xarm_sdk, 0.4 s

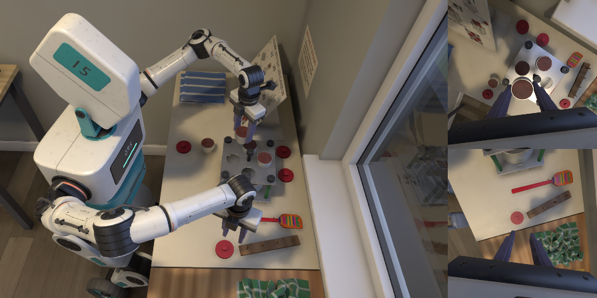R 520 -121 192, 0 0 -100, 98 -17 0, 40. L 463 239 247, -1 0 -100, 78 -62 -1, 56. Base. Camera 558 -571 1172, -12 61 -78, 97 25 5
right.set_servo_cartesian([519.8, -120.6, 191.9, 179.9, 0.1, 80.0])
right.set_gripper_position(265)
left.set_servo_cartesian([462.9, 239.2, 247.1, -179.4, 0.2, 51.5])
left.set_gripper_position(374)
base.move(0.0, 0.0, 0.0)

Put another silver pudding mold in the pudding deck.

right.set_servo_cartesian([519.9, -120.4, 192.9, 179.9, 0.0, 80.0])
left.set_servo_cartesian([509.4, 159.1, 224.4, -179.8, 0.2, 45.4])
left.set_gripper_position(309)
base.move(0.1, 0.2, 0.0)
